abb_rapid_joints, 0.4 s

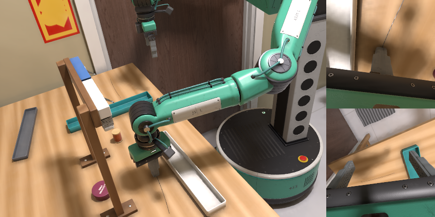R joints 69 12 -71 89 -112 103 -108, 577 28 173, 0 0 -100, 0 100 0, 110. L joints 50 42 -43 53 57 -86 -74, 689 524 12, 0 0 -100, 96 27 0, 0. Torso joints 684. Camera 716 1145 699, -11 -80 -60, -97 22 -13
T_ROB_R: MoveAbsJ [68.9,11.6,-71.2,89.2,-111.6,103.2,-108.3], vmax, fine, tool0;
T_ROB_R: g_MoveTo 110.0;
T_ROB_L: MoveAbsJ [50.4,41.9,-42.9,53.1,56.8,-86.0,-74.3], vmax, fine, tool0;
T_ROB_L: g_MoveTo 0.0;
Set_torso [683.6];

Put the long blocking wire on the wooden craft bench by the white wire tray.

T_ROB_L: MoveAbsJ [50.5,42.0,-42.8,53.2,56.8,-86.1,-74.2], vmax, fine, tool0;
T_ROB_L: g_MoveTo 15.0;
